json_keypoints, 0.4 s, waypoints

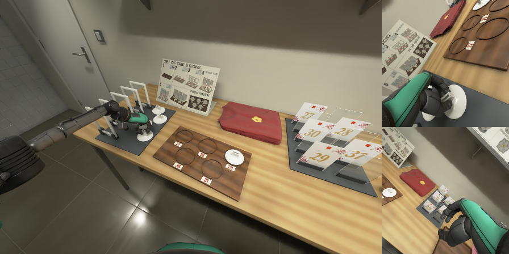R 239 -471 454, 1 0 -100, 98 -21 1, 22, tips 15 28 124, 24 65 125, 6 65 125, -10 40 66, -21 39 59. L 604 301 40, 7 6 -100, -60 80 1, 10, tips 15 -33 124, 23 -59 125, 7 -57 125, -10 -40 65, -22 -39 59. Base. Head 4 41. Camera 98 6 567, 73 6 -68, 8 -100 0
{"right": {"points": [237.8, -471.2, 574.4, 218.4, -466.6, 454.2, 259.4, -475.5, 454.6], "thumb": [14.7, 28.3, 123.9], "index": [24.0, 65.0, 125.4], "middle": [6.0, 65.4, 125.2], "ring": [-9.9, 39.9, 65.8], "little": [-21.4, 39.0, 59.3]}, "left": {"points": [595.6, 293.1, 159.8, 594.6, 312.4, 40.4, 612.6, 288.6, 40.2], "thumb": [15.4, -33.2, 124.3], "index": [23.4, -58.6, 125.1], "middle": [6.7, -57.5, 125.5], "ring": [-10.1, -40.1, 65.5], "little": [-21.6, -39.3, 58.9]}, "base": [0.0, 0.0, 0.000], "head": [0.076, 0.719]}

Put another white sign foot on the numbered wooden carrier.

{"right": {"points": [237.8, -471.2, 574.4, 218.2, -466.6, 454.2, 259.4, -475.5, 454.6], "thumb": [14.7, 28.1, 124.0], "index": [24.2, 65.0, 125.6], "middle": [6.0, 65.6, 125.2], "ring": [-9.9, 40.0, 65.8], "little": [-20.8, 38.9, 58.8]}, "left": {"points": [595.7, 293.1, 167.0, 597.6, 308.5, 47.6, 609.7, 292.5, 47.4], "thumb": [16.8, -51.6, 118.3], "index": [22.4, -50.5, 122.6], "middle": [5.6, -49.3, 121.9], "ring": [-10.0, -40.1, 61.2], "little": [-20.4, -40.3, 55.3]}, "base": [0.0, 0.1, 0.000]}
